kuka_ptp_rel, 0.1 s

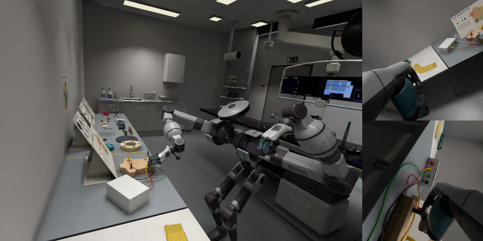R joints 146 43 -120 129 15 -76 30, 773 -144 81, 73 -58 -35, 61 79 -2, 0, tips 23 48 132, 27 68 137, 9 55 79. L joints 149 97 -59 124 101 -103 29, 428 496 334, 0 0 -100, -100 -1 0, 9, tips 24 -37 133, 26 -79 135, 8 -54 93. Torso joints 283. Base. Camera 1234 968 663, -52 -82 -22, -85 52 9

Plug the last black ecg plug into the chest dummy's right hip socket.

R: PTP_REL {A1 0.12, A2 -0.08, A3 0.17, A4 -0.01, A5 0.28, A6 -0.05, A7 -0.11}
R: SET_thumb({thumb_x -1.5, thumb_y -6.9, thumb_z 3.6})
R: SET_index({index_x -2.0, index_y 9.0, index_z 6.0})
